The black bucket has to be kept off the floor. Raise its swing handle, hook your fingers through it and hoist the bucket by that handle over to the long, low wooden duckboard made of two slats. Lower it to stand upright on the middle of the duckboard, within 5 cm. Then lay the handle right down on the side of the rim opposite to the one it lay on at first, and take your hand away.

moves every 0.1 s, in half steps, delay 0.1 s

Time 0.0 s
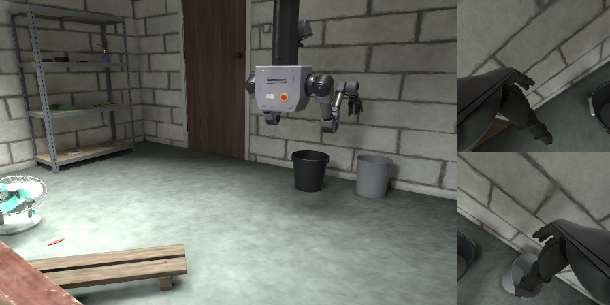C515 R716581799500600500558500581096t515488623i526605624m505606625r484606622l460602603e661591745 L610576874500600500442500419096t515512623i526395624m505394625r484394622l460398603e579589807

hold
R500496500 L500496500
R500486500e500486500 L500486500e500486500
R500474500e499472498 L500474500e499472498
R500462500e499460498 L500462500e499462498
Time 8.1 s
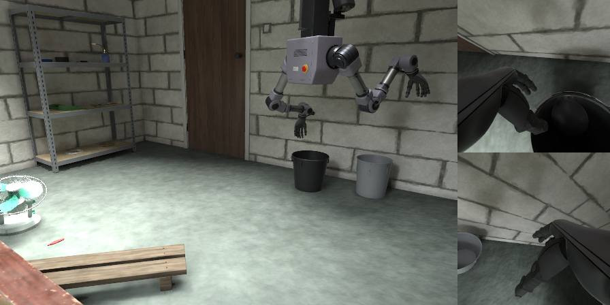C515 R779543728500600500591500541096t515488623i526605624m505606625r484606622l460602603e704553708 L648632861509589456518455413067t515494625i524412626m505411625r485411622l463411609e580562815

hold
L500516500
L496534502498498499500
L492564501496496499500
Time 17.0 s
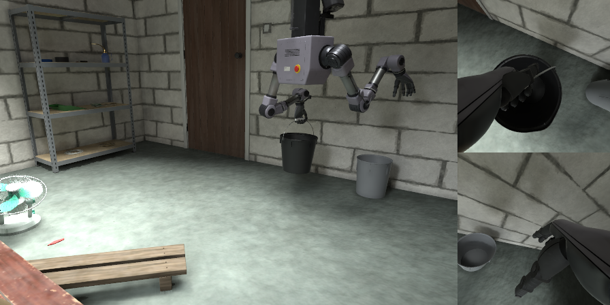C515 R762543740500600500586500551096t515488623i526605624m505606625r484606622l460602603e690553712 L640599817542575449526436427000t562403579i522442588m505442592r488445587l470446579e562571775

B453505544
B448506548
L496500498501500504500 B446506551
B443506555
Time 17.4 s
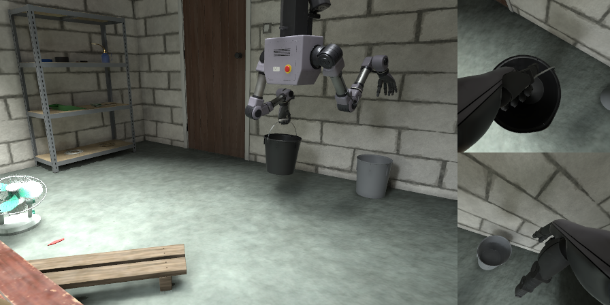C515 R740543752500600500578500562096t515488623i526605624m505606625r484606622l460602603e672553715 L609599811549575455535436431000t562403579i522442588m505442592r488445587l470446579e537571759

L501498502501500502500 B439506558
B436507561
B435507562
B431507565
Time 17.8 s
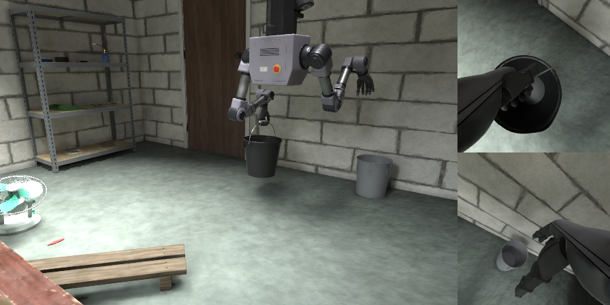C515 R709543762500600500566500575096t515488623i526605624m505606625r484606622l460602603e649553714 L570599799555575464547437438000t562403579i522442588m505442592r488445587l470446579e510571735

B429506566
B428506568
B426507571
B425507571
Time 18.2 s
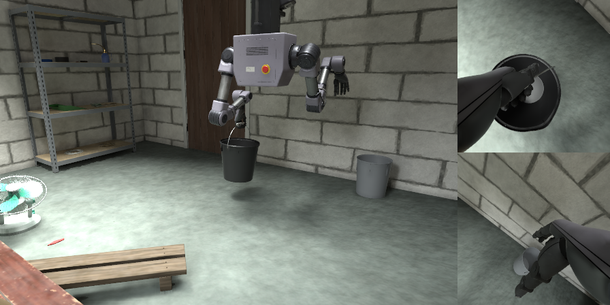C515 R673543768500600500551500586096t515488623i526605624m505606625r484606622l460602603e623553709 L529599776561575476558437449000t562403579i522442588m505442592r488445587l470446579e483571702

B424507571
B423507573
B423507573
B425507571
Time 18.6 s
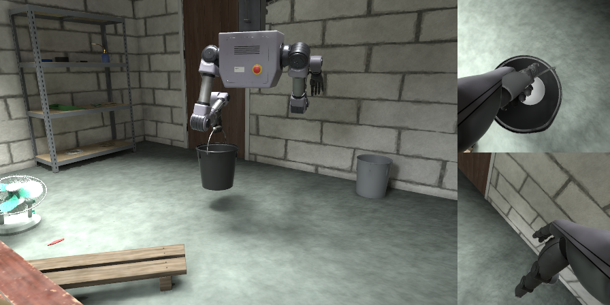C515 R633543766500600500531500595096t515488623i526605624m505606625r484606622l460602603e597553697 L490599743565575489567437462000t562403579i522442588m505442592r488445587l470446579e461571661

B425507571
B425507571
L500498496500500502500 B427507569
B428507568
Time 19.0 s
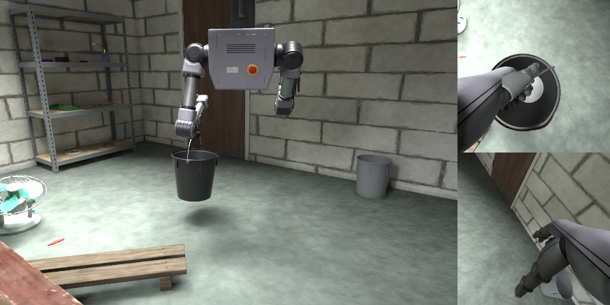C515 R594543755500600500510500599096t515488623i526605624m505606625r484606622l460602603e574553681 L460599703566575503574437477000t562403579i522442588m505442592r488445587l470446579e449571616

B429507567
B432506564
B434506563
B437507560
